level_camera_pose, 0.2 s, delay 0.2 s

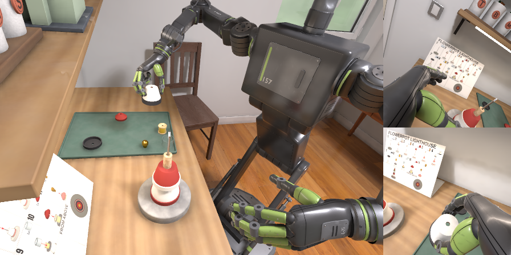R -100 384 712, 20 88 -44, -91 0 -41, 48, tips 15 13 124, 24 74 125, 6 79 125, -10 43 56, -22 42 51. L 159 318 249, -59 38 71, 77 0 64, 96, tips 15 12 123, 21 -106 124, 4 -106 125, -13 -107 122, -28 -104 102. Base. Camera 625, 7 59 80, 99 -12 0
R475596428520588456409500459048t500500500i500500500m500500500r500500500l500500500 L540580312441538571577500564096t500500500i500500500m500500500r500500500l500500500 B500500500

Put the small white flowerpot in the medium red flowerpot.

R482584406527587458416500446034t502527495i499488498m500485496l501499500
